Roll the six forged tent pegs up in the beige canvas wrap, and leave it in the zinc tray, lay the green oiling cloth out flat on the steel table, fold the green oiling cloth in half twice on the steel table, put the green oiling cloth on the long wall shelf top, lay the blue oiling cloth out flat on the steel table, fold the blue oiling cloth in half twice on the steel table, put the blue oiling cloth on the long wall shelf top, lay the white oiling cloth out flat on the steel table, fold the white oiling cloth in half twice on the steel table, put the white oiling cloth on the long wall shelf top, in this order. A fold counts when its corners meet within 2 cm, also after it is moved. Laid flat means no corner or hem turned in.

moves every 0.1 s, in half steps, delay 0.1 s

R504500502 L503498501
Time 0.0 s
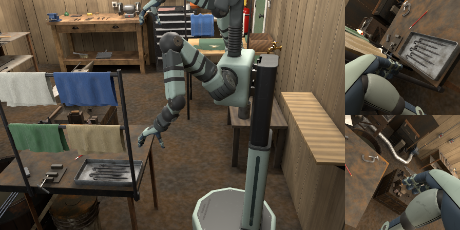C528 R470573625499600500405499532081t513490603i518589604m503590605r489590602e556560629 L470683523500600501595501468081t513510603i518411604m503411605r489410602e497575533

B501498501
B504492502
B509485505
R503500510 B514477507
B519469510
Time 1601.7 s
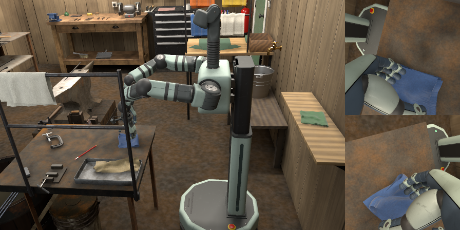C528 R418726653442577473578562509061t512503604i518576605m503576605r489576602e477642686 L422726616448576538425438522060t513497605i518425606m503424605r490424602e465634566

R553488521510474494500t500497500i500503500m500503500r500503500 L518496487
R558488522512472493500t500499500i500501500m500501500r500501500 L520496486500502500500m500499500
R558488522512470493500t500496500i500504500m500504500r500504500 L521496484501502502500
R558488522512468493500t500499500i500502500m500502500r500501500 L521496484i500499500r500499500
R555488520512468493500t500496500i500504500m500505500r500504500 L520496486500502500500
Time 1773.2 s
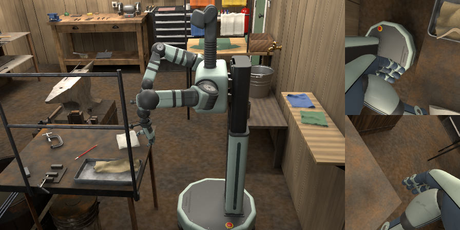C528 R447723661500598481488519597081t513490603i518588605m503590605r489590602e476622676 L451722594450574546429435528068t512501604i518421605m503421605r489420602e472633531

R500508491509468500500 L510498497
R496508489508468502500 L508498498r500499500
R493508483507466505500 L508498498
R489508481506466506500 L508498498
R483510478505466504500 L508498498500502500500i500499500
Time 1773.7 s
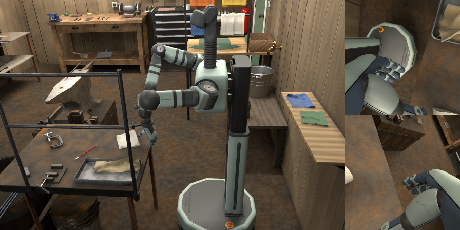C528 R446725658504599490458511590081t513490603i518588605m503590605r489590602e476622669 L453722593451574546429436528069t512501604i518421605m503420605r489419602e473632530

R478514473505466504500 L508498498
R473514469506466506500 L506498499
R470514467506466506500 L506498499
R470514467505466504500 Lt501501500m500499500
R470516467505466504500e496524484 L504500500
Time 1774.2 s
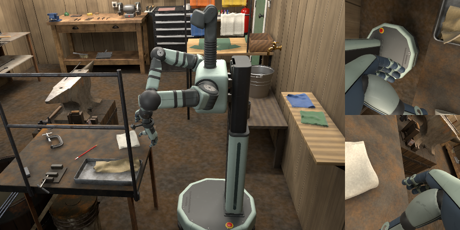C528 R439729650502600496431504572081t513490603i518588605m503590605r489590602e476625662 L454722592451574546429436529069t512501604i518420605m503420605r489419602e473632529

R469516465504468507500e492530491 L504500500501500502500
R469518465503472505500e491536496
R470520464502478503500e493534492
R470524464501486502500e493542492
R469524465500490500500e493548488
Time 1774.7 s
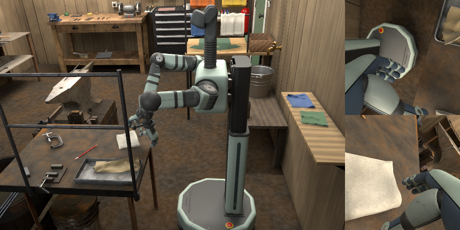C528 R430734641499600501414498551081t513490603i518588605m503590605r489590602e474633659 L454722592451574547429435528070t513502604i518420605m503419605r489419602e474633528

R471524466500492500500e495550487 L502498503
R475520468498494501500e497544490
R483516478e498538497
R490508490501498502500e500526500
R496504498
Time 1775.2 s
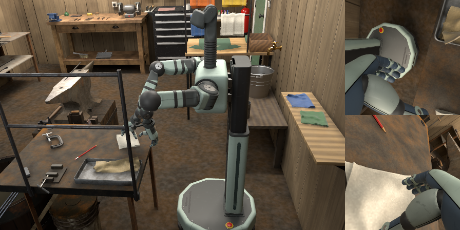C528 R423740631499600501411499546081t513490603i518588605m503590605r489590602e473645656 L454722592451574547429435528070t513502604i518420605m503419605r489419602e474633528

hold
hold
R503498501
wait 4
L501498502
hold
hold
hold
R501500502
R501504502
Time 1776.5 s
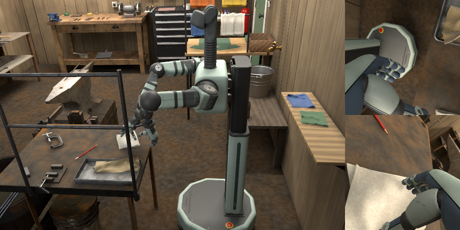C528 R422741631498600501411498545081t513490603i518588605m503590605r489590602e473646656 L454722592451574547429435528070t513502604i518420605m503419605r489419602e474633528

R504510502
R504514502
R503516501
R501516502e498522504
R501514502e498524508
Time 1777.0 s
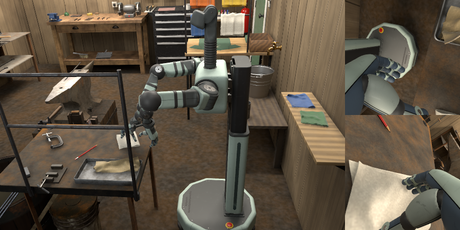C528 R422744631498600501411498545081t513490603i518588605m503590605r489590602e473649656 L454722592451574547429435528070t513502604i518420605m503419605r489419602e474632528

R502510503e498516508
R503506501498494501500e497506511
R504504502497488499500
R505504502499478498500
R505504502500470500500m501499500
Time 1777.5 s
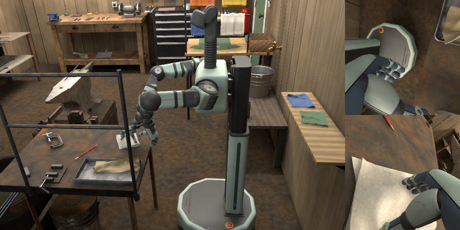C528 R422746631498600500408498540081t513489603i518589604m503590605r489590602e472650659 L454722592451574547429435528070t513502604i518420605m503419605r489419602e473632528

R506504503500468500500 L501500502
R507504505500466500500
R509504504499466498500i500501500m501499501
R509502504499466498500
R508504502499466498500t499502501i500501500
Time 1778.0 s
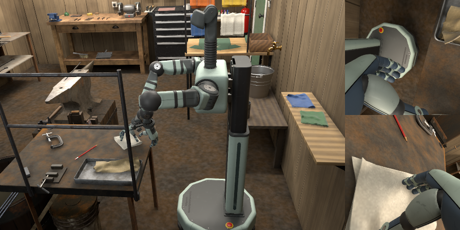C528 R423746632498600501401498514081t513489603i518589604m503590605r489590602e472645665 L454722592451574547429435528070t513502604i518420605m503419605r489419602e473633528

R508504502500466500500
R508504502500466500500
R509504504499466498500m501498500
R509504504499466498500
R509504504499464498500
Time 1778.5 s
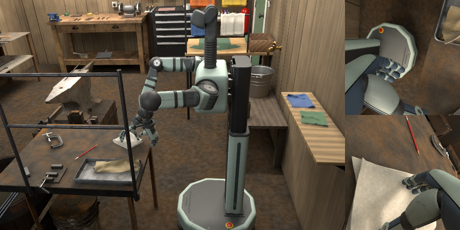C528 R424746632498600500401498484081t513489603i518589604m504590605r489590602e472641670 L454722592451574547429435528070t513502604i518420605m503419605r489419602e473633528

R509504504499464498500m500498501
R509504504500466500500t499501500
R509504504500466500500
R509504504499466498500
R509504504499466498500
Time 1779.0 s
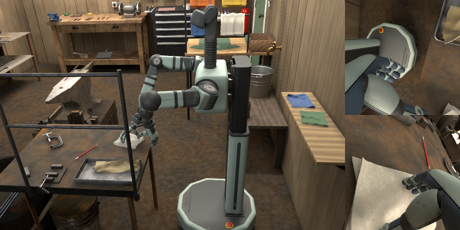C528 R425746632497600500412498452081t513489603i518589604m503590605r489590602e472639675 L454722592451574547429435528070t513502604i518420605m503419605r489419602e473633528

R509504504499466498500
R511504503499466498500t499501500
R511504503500466500500
R510504506502466499500
R509504504501466497500i500501500
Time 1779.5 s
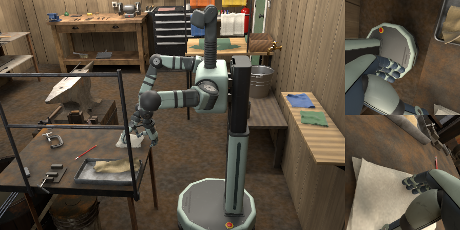C528 R426746632498600499428497431081t513490603i518589604m503589605r489590602e472639677 L454722592451574547429435528070t513502604i518420605m503419605r489419602e473633528

R509504504499466498500t499502500
R512504505499466498500
R512504505500466500500
R512504505500466500500t500502500m501499500
R512504505502466499500t500502501
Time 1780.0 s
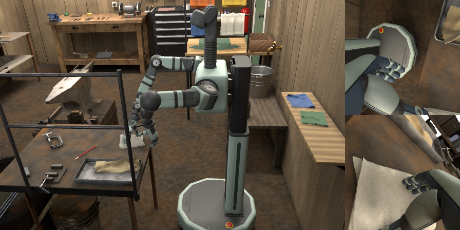C528 R428746633498600498455498411081t513491603i518589604m503589606r489590602e472642678 L454722592451574547429435528070t513502604i518420605m503419605r489419602e474633528

R509504504502464499500t500503501
R509504504499464498500
R512504505499466498500
R512504505500466500500t499502500m500499500
R512504505500466500500
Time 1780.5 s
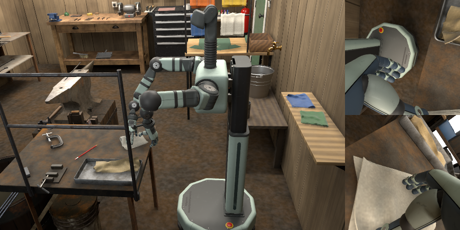C528 R430746633499600498481498402081t513493603i518589604m504589605r489590602e471644678 L454722592451574547429435528070t513502604i518420605m503419605r489419602e474633528

R511504503499466498500
R511504503499466498500
R512504505500466500500
R512504505500466500500
R512504505499466498500m500500501
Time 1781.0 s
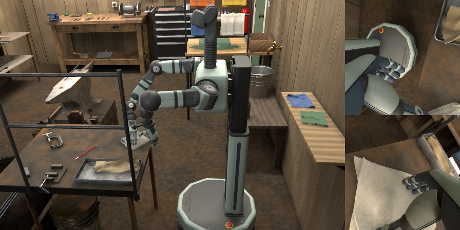C528 R432746634499600499514499401081t513493603i518589604m503589605r489590602e471650676 L454722592451574547429435528070t513502604i518420605m503419605r489419602e473633528

R514504504499466498500
R514504504500466500500
R514504504500466500500
R514504504501466497500
R511504503501466497500m501499500
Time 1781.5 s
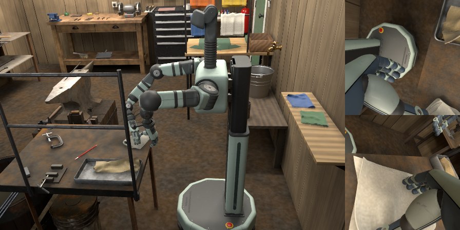C528 R434746634500600498541499409081t513492603i518589604m503590606r489590602e471655674 L454722592451574547429435528070t513502604i518420605m503419605r489419602e473633528

R511504503500466500500
R511504503500468500500
R508504502500474500500m501499500
R505502502499482498500
R505502502501490497500t499502500
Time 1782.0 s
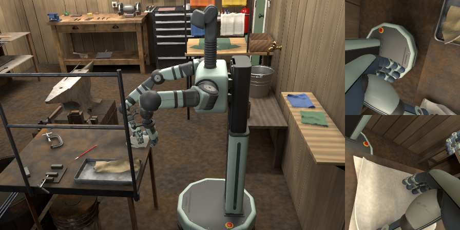C528 R435746634500600499565499424081t513492603i518589604m503590605r489590602e473664672 L454722592451574547429435528070t513502604i518420605m503419605r489419602e473633528

R506498503502496499500m500499500
R505488502500498500500
R505478502
R507468501t500498501
R508466502t500496500m500501500
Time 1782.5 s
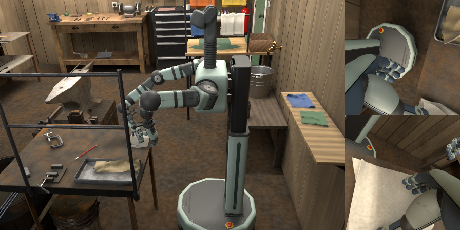C528 R435744634501600499568499426081t512494603i518589604m504589605r489590602e472661671 L454722592451574547429435528070t513502604i518420605m503419605r489419602e474633528

R505472502
R504482502
hold
R504496502
hold
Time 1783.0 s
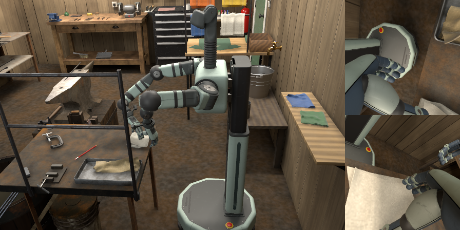C528 R436738634501600499568499426081t512490603i518589604m504590605r489590602e471655672 L454722592451574547429435528070t513502604i518420605m503419605r489419602e474632528

hold
hold
hold
hold
R504500502
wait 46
R508482514500524500500
R513466527500548500500
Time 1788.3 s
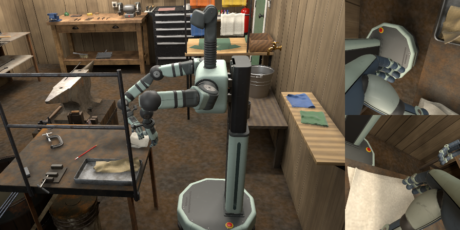C528 R436738635501600499566498425081t512490603i518589604m504590605r489590602e471651673 L454722592451574547429435528070t513502604i518420605m503419605r489419602e474633528

R516458532500560500500e507398533
R517464530500562500500 L504498502
R515470526500564500500
R513478523500562500500
R512482521500562500500
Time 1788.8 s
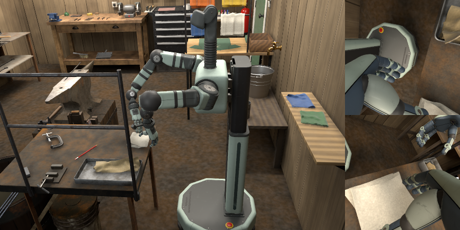C528 R439730642500600499522499402081t512490603i518589604m504590605r489590602e474631679 L454722592451574547429435528070t513502604i518420605m503419605r489419602e474633528

R511484519500564500500
R510486517500564500500
R510486517500562500500
R510488517500564500500
R509490516501564502500
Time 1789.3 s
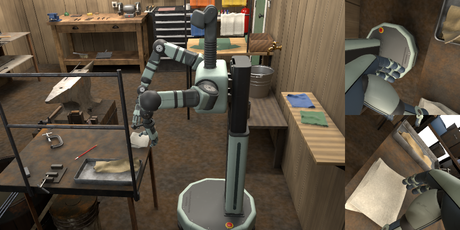C528 R441726647500600499464499407081t512490603i518589604m504590605r489590602e479618684 L454722592451574547429435528070t513502604i518420605m503419605r489419602e474633528

R509492516501564502500
R511492515500562500500
R511494515500562500500
R510496517500564500500
R511496519500564500500
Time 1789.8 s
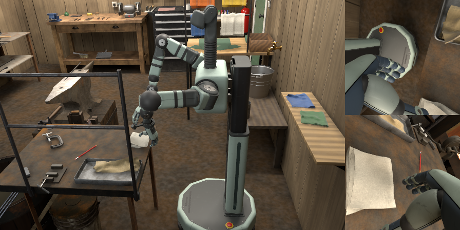C528 R444724651499600499418498443081t512490603i518589604m504590605r489590602e482611682 L454722592451574547429435528070t513502604i518420605m503419605r489419602e474633528

R512494521503564501500
R512496521503566501500
R511496519500566500500
R513498518500566500500e498506453
R513498518500566500500e494514469
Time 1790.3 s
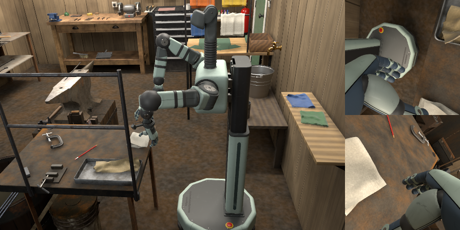C528 R446723656498600500400498499081t512490603i518589604m504590605r489590602e484608668 L454722592451574547429435528070t513502604i518420605m503419605r489419602e473633528

R512498516500566500500e488522479
R510498513500564500500e489522481
R511498507499564498500e486524496
R509498504495564496500e486522508 L501500502497502499500
R509498504490564494500 L502498503
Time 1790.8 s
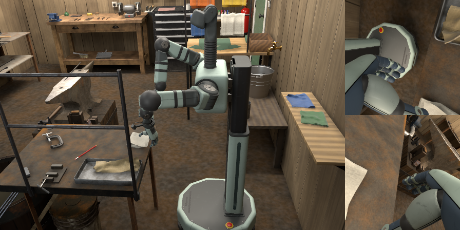C528 R449723659499600500416500555081t512490603i518589604m504590605r489590602e482612663 L454722592451574547429435528070t513502604i518420605m503419605r489419602e473633528

R509500504487562493500 L502498508
R509500504485562494500 L503500510498502501500
R509498504485562494500 L503500510
R510500501484562493500 L503500510
R510500501486560492500t500501501i500498501m500498500r501498500e495508519 L502502512497500499500
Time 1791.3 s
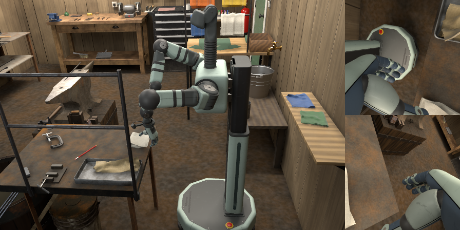C528 R451723659501599485466514593081t512490603i518589604m504590605r489590602e479615668 L454723594452574546430436531070t513502604i518420605m503419605r489419602e472632531

R511500503487560493500t501500500i500499500m500499500r501500500 L503502514
R511498503485560497500t500501501i500498501m500498500r500499500 L503500514497502502500
R513500499480560502500r500499500 L503500517496504500500
R515504494478560506500t500503501i500499500m500497500r500497500 L505502520493506499500
R516506488480558509500 L505504525493506499500
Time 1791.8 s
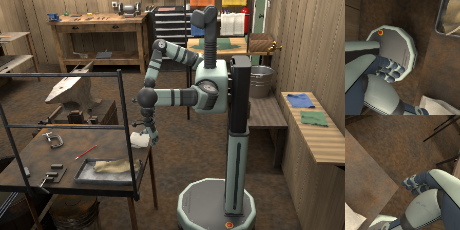C528 R453723658491595471521530593081t512491604i518587605m504588605r490588602e478618679 L455723597453576545430437534070t513502604i518420605m503419605r489419602e469631538

R516508484480558509500t500504501r500499500 L504504528494504501500
R516510475478560510500i500499500r500498500 L503506530494504501500
R517510470478560510500t500508501i500496501m500498500r500496500 L504506532491504500500
R518512467478560510500t500501500i500498500r500499500 L505506536491506500500
R516512468480558509500t500502500i500497500m500495500r500497500 L506506538493506499500
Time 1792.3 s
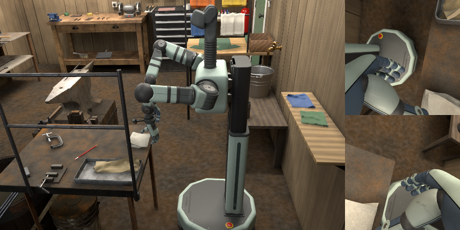C528 R456725652465587465561550561074t513498605i517583606m504585605r490584602e478623691 L456725605455579541432439542070t513502604i518420605m503419605r489419602e464631550

R514510472483546507500t500504500i500497500m500498500 L504506532496504500500
R512508477490534506500t500500499i500500499r500499500 L504504523496502500500
R507504484493518504500t500503500i500498500m500498500r500499500 L504502511
Rt500498500i500501500m500499500
R503498501500500500500
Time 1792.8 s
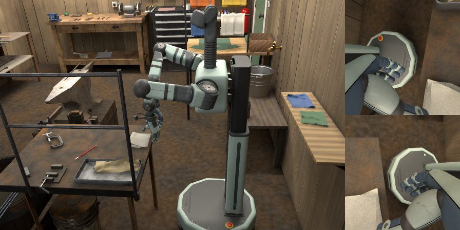C528 R458728646449580469574559533068t513500605i517580605m504581605r490582602e478627694 L456727611456581539433441546070t513502604i518420605m503419605r489419602e463632558

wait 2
Ri500499500
R500500500
L501498497
hold
R502498499
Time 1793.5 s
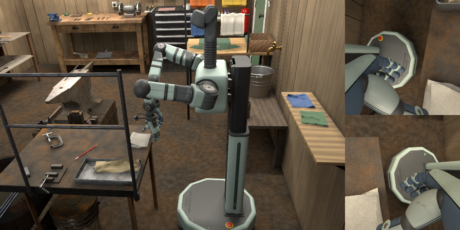C528 R458728646450581469574559533070t513498605i517580605m504581605r490581602e478627694 L456727611456581539433441546070t513502604i518420605m503419605r489419602e463632558

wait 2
R500502500i500501500 L501502502i500499500r500499500
R499508498t500498500i500502500m500501500r500501500 L499508503
R497516499502500499500 L497516506499500498500t500502500i500498500m500498500r500498500
R495524498501500497500t500498500i500502500m500502500r500502500 L495524507t500501500i499500500m500499500r500499500
R494532497502500496500t500498500i500502500m500503500r500503500 L493530508498500497500t500503500i500498500m500497500r500497500
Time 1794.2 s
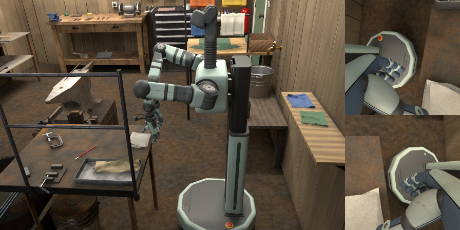C528 R458729646450581469574558534073t513496605i517582605m504582605r490582602e477628693 L456729612456581539433442546072t513502604i518418605m503419605r489418602e462633559

R491534496502500496500t500498500i500502500 L493534511497500495500t500501500i500499500m500499500r500499500
R490536494502500496500t500497499i500502500m500503500r500503500 L493538511t500504500i500496500m500496500r500496500
R491538496502500496500i500502500 L493538511496502498500t500501500i500499500m500499500r500499500
R491538496502498496500t500497499i500503499m500503500r500503500 L493538511495502496500t500503500i500498500m500496500r500497500
R491536496502500495500t500499500i500501500m500501500r500501500 L493536511t500501500m500499500r500499500
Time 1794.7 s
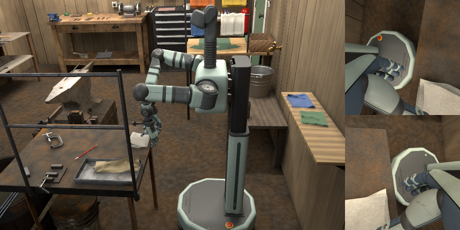C528 R455740645453584471576554535081t512493604i518586605m504586605r490586602e473637687 L453739615460584537431446548079t513506604i518415605m503415605r489415603e461641567

R492532498t500497499i500502499m500503500r500503500 L494532510498500497500t500503499i500497499m500496500r500496500
R494526497501500497500t501500500i500501500m500501500r500501500 L495526507t500501500i500499500m500499500r500499500
R496518498t500498499i500503499m500502500r500502500 L498518505499500498500t500503499i500498499m500497500r500497499
R499510498 L499510503
L501504502t500501500
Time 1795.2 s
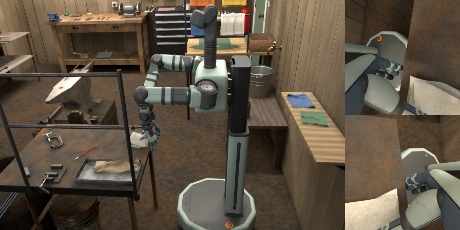C528 R452747644456585472578552536081t513490603i518589604m504588605r490589602e472642684 L451747617462586535430449549081t513510603i518412605m503411605r489411602e460646571

hold
hold
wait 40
R502502499 L502502499
R502504499 L502504499
R502508499502500499500 L502510499
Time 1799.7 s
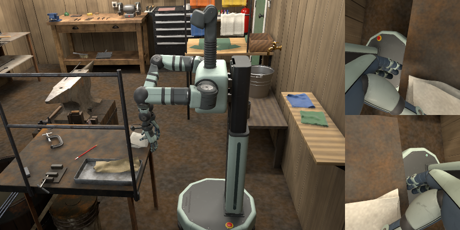C528 R452748644456585472578552536081t512489603i518590604m504589605r490590602e472643684 L451747617462586535430449549081t513510603i518411604m503410605r489410602e460646571

R501512502502502499500 L500514500
R503514501 L502516499
R503514501500502500500 L502516499
R504512500500502500500 L503516501
R503510498t500501501i500498501m500499500r500499500 L503512501m500501500r500501500
